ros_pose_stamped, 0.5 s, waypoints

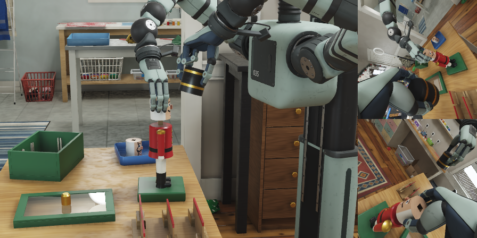R 466 96 235, 0 1 -100, 4 100 1, 43, tips 13 15 104, 17 71 105, 3 69 105, -11 64 102. L 446 291 335, 29 7 -96, -37 93 -5, 45, tips 13 -11 105, 20 -69 106, 5 -68 105, -8 -36 46. Base. Camera 839 1337 530, -31 -92 -25, -95 32 0
right_pose: {position: {x: 0.4662, y: 0.0956, z: 0.2346}, orientation: {x: 0.018, y: 1.000, z: 0.006, w: 0.000}}
right_gripper: {position: 0.0426}
right_thumb: {thumb_x: 0.0127, thumb_y: 0.0147, thumb_z: 0.1043}
right_index: {index_x: 0.0174, index_y: 0.0709, index_z: 0.1051}
right_middle: {middle_x: 0.0029, middle_y: 0.0689, middle_z: 0.1052}
right_ring: {ring_x: -0.0105, ring_y: 0.0641, ring_z: 0.1022}
left_pose: {position: {x: 0.4463, y: 0.2910, z: 0.3347}, orientation: {x: -0.191, y: 0.970, z: 0.005, w: 0.150}}
left_gripper: {position: 0.0451}
left_thumb: {thumb_x: 0.0128, thumb_y: -0.0110, thumb_z: 0.1047}
left_index: {index_x: 0.0197, index_y: -0.0689, index_z: 0.1055}
left_middle: {middle_x: 0.0048, middle_y: -0.0685, middle_z: 0.1052}
left_ring: {ring_x: -0.0082, ring_y: -0.0359, ring_z: 0.0464}
base: {forward: 0.0000, left: 0.0000, turn_left: 0.000}

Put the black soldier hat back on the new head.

right_pose: {position: {x: 0.4668, y: 0.0951, z: 0.2164}, orientation: {x: 0.018, y: 1.000, z: 0.006, w: 0.000}}
right_gripper: {position: 0.0277}
right_thumb: {thumb_x: 0.0139, thumb_y: 0.0362, thumb_z: 0.0993}
right_index: {index_x: 0.0169, index_y: 0.0571, index_z: 0.1036}
right_middle: {middle_x: 0.0034, middle_y: 0.0593, middle_z: 0.1034}
right_ring: {ring_x: -0.0105, ring_y: 0.0639, ring_z: 0.1022}
left_pose: {position: {x: 0.4465, y: 0.2907, z: 0.3349}, orientation: {x: -0.191, y: 0.970, z: 0.005, w: 0.150}}
left_gripper: {position: 0.0301}
left_thumb: {thumb_x: 0.0144, thumb_y: -0.0319, thumb_z: 0.1014}
left_index: {index_x: 0.0189, index_y: -0.0584, index_z: 0.1043}
left_middle: {middle_x: 0.0048, middle_y: -0.0584, middle_z: 0.1032}
left_ring: {ring_x: -0.0082, ring_y: -0.0360, ring_z: 0.0463}
base: {forward: -0.0001, left: -0.0002, turn_left: 0.000}
